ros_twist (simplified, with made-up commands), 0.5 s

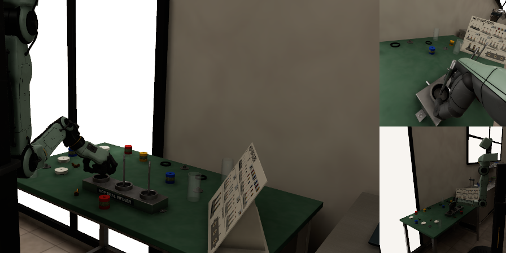R 535 -41 72, 36 6 -93, 15 -99 0, 36, tips 20 18 136, 20 94 137, 8 52 89, -13 48 79. Base. Camera -914 -798 660, 94 25 -23, 27 -96 5

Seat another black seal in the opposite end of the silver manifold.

twist: {linear: {x: -0.001, y: -0.001, z: 0.128}, angular: {x: 0.00, y: 0.00, z: 0.00}}
gripper: {position: 0.036}
thumb: {thumb_x: 0.000, thumb_y: 0.000, thumb_z: 0.000}
index: {index_x: 0.000, index_y: 0.000, index_z: 0.000}
middle: {middle_x: 0.000, middle_y: 0.000, middle_z: 0.000}
ring: {ring_x: 0.000, ring_y: 0.000, ring_z: 0.000}
cmd_vel: {linear: {x: 0.000, y: 0.000}, angular: {z: 0.000}}
